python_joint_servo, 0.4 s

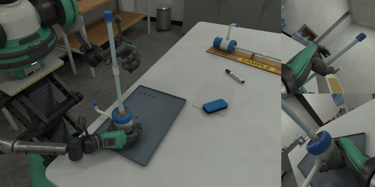R joints 21 24 -35 86 104 -32 -5, 491 34 46, -16 94 -28, 98 18 4, 91, tips 15 -7 124, 21 98 127, 4 101 126, -12 101 122, -28 101 104. L joints 16 16 -11 123 70 -38 47, 496 16 337, 6 -100 4, -99 -6 -15, 46, tips 15 -16 124, 24 -77 125, 6 -77 125, -10 -40 65, -22 -39 59. Torso joints 229. Base. Camera 858 -426 667, -42 66 -63, 86 51 -4
right.servo_j([0.362, 0.412, -0.606, 1.504, 1.817, -0.563, -0.079])
right.gripper.move(0.091)
right.move_thumb(0.015, -0.007, 0.124)
right.move_index(0.021, 0.098, 0.127)
right.move_middle(0.004, 0.101, 0.126)
right.move_ring(-0.012, 0.101, 0.122)
right.move_little(-0.028, 0.101, 0.104)
left.servo_j([0.275, 0.283, -0.187, 2.144, 1.222, -0.670, 0.813])
left.gripper.move(0.046)
left.move_thumb(0.015, -0.016, 0.124)
left.move_index(0.024, -0.077, 0.125)
left.move_middle(0.006, -0.077, 0.125)
left.move_ring(-0.010, -0.040, 0.065)
left.move_little(-0.022, -0.039, 0.059)
torso.move(0.229)
base.move(0.000, 0.000, 0.000)

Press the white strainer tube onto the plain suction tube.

right.gripper.move(0.065)
right.move_thumb(0.016, 0.017, 0.127)
right.move_index(0.021, 0.091, 0.128)
right.move_middle(0.004, 0.094, 0.126)
right.move_ring(-0.012, 0.098, 0.122)
right.move_little(-0.028, 0.098, 0.106)
left.servo_j([0.256, 0.306, -0.159, 2.142, 1.284, -0.669, 0.771])
left.move_middle(0.006, -0.076, 0.125)
left.move_ring(-0.010, -0.040, 0.066)
